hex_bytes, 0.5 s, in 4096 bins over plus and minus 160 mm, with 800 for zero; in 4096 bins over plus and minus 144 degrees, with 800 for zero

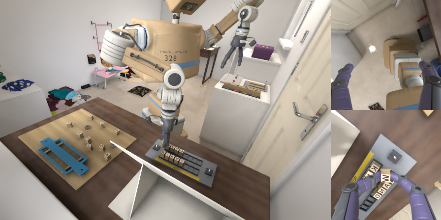R 43 480 488, -1 100 1, -11 -1 99, 11, tips 0 -14 145, 0 13 146. L 384 203 835, 0 100 0, -84 0 -54, 126, tips 0 75 146, 0 -74 147. Base. Camera 1292, 5 54 84, 100 -10 0

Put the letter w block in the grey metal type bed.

3B76EC83B7FD801990FF48008008008008008008027F4803800800800000800800800800800800800800800
